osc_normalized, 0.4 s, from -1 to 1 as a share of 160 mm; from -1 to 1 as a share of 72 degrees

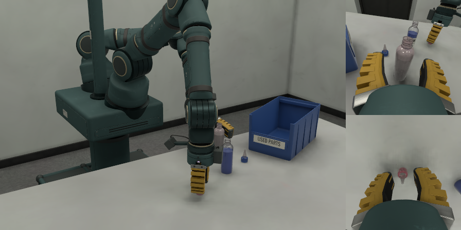R -5 -679 30, 0 0 -100, 71 71 0, 39. L 190 -499 60, -26 -95 -18, -97 26 1, 63. Camera -582 -1469 584, 50 80 -35, 85 -53 -1

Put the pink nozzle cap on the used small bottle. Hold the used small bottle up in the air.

[-0.001, -0.002, -0.082, 0.000, 0.000, 0.000, 0.14, -0.020, -0.081, -0.044, 0.000, 0.000, 0.000, -0.42]
